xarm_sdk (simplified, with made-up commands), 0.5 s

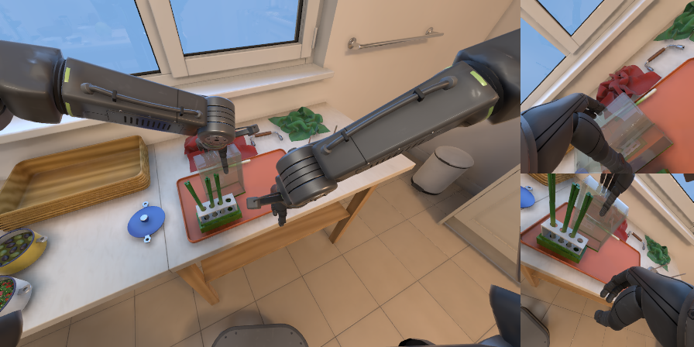R 362 -60 136, -25 -3 -97, 96 9 -25, 20, tips 13 23 104, 20 56 105, 5 56 105, -8 34 55, -18 33 50. L 535 93 166, 0 0 -100, -90 -43 0, 81, tips 12 10 103, 18 -88 105, 3 -89 105, -10 -90 102, -24 -88 86. Base. Head -3 47. Camera 134 -4 533, 68 -3 -73, -5 -100 0
right.set_servo_cartesian([362.5, -59.8, 135.6, -165.6, 0.1, 95.5])
right.set_gripper_position(213)
right.move_thumb(12.6, 22.8, 104.3)
right.move_index(19.7, 55.6, 105.1)
right.move_middle(5.0, 55.7, 105.0)
right.move_ring(-8.3, 34.1, 55.5)
right.move_little(-18.1, 33.0, 50.2)
left.set_servo_cartesian([535.0, 92.7, 166.3, 179.9, 0.3, -64.4])
left.set_gripper_position(850)
left.move_thumb(12.4, 10.3, 103.3)
left.move_index(17.8, -87.5, 104.8)
left.move_middle(3.2, -89.3, 105.1)
left.move_ring(-10.3, -89.7, 102.2)
left.move_little(-23.9, -87.6, 85.9)
base.move(0.0, 0.0, 0.0)
head.move(-2.6, 46.9)

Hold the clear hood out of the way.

right.set_gripper_position(216)
right.move_thumb(12.4, 23.3, 104.2)
right.move_middle(5.4, 55.6, 105.0)
right.move_ring(-8.4, 34.3, 55.5)
right.move_little(-18.0, 33.0, 49.6)
left.set_servo_cartesian([535.1, 92.8, 164.6, 179.9, 0.3, -64.3])
left.move_thumb(12.4, 4.3, 104.3)
left.move_index(17.8, -84.0, 104.8)
left.move_middle(3.2, -85.3, 105.0)
left.move_ring(-10.3, -86.8, 102.1)
left.move_little(-23.8, -85.6, 87.0)
base.move(0.0, -0.1, 0.0)
